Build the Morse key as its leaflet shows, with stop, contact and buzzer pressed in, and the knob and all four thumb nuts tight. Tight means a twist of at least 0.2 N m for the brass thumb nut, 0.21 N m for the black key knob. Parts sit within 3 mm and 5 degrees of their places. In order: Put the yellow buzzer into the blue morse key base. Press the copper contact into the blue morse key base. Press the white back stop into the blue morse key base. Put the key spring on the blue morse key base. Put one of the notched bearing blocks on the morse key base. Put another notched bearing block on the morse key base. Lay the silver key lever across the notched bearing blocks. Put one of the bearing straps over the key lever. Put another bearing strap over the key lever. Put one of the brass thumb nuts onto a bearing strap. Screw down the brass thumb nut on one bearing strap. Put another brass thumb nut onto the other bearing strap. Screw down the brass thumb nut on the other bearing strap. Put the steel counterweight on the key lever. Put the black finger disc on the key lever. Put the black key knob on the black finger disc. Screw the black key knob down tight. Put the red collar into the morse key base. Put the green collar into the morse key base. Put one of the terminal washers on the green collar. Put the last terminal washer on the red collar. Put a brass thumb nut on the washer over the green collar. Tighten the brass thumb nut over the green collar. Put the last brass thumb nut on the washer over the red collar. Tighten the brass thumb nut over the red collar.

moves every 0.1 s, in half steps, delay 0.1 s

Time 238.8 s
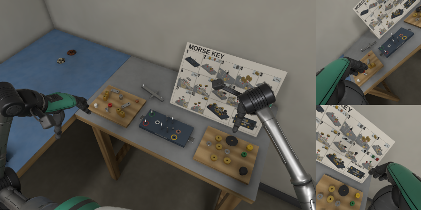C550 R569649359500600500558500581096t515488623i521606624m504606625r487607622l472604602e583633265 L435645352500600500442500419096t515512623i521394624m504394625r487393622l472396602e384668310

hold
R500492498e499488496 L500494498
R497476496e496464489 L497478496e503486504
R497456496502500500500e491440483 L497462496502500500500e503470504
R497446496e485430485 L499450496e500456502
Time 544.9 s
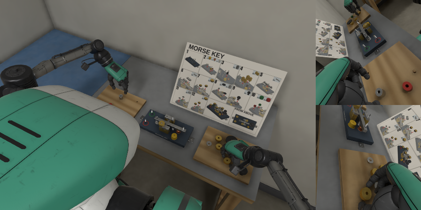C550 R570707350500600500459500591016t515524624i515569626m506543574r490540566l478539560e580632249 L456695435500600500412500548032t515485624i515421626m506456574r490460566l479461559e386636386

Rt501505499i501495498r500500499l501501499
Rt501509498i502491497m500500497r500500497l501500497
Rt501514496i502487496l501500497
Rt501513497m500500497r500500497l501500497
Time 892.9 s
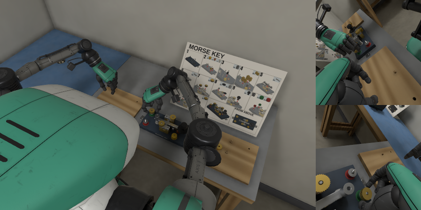C550 R495703410500600500400500492017t515524625i515570625m506543574r490540566l479539560e532643335 L445691430500600500414500550015t515475624i515432626m506457574r490460566l479461559e375634381

Rt500503500i500498501
Rt500506500i500496501
Ri500495500
Rt500505500i500493500
Rt501500500i501493500
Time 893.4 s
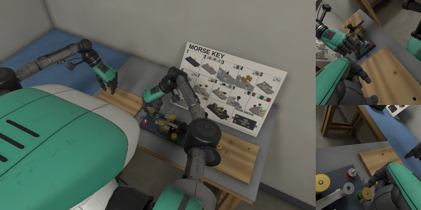C550 R495703410500600500400500492011t515528625i515567626m506543574r490540566l479539560e532643335 L445691430500600500414500550015t515475624i515432626m506457574r490460566l479461559e375634381

Rt501509497i501490497
Rt503525491i504476490m500500498r500501498l500500498
Rt505539482i507465481m500500497r500500497
Rt506541480i508462480m500500497r500500497l501500497
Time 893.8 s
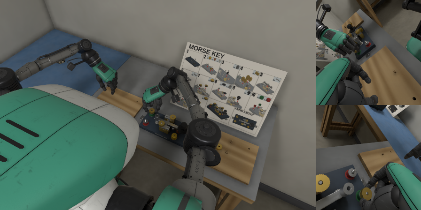C550 R495703410500600500400500492008t514530624i515563625m506543572r490540564l479539558e532643335 L445691430500600500414500550015t515475624i515432626m506457574r490460566l479461559e375634381

Rt506541480m500500497r500500497
Rm500500497r500500497l501501497
Ri508462480m500500497r500500497
Rm500500497r500500497l500500498
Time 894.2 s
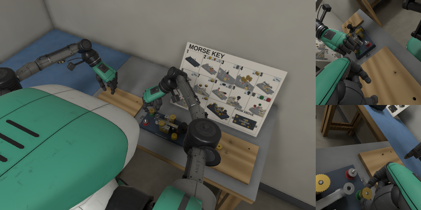C550 R495703410500600500400500492008t514530624i515563625m506543569r490540561l479540555e532643335 L445691430500600500414500550015t515475624i515432626m506457574r490460566l479461559e375634381

Rm500500497r500501497l500500498
hold
Rm500500497r500501498l500501498
R500496500
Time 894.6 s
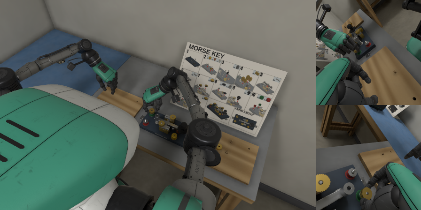C550 R495703410500600500400500492008t514530624i515564625m506544565r490541558l479540552e532643335 L445691430500600500414500550015t515475624i515432626m506457574r490460566l479461559e375634381

hold
Rm500501499r500501499l500501499
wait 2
R500496500500504500500
R500496500500508500500
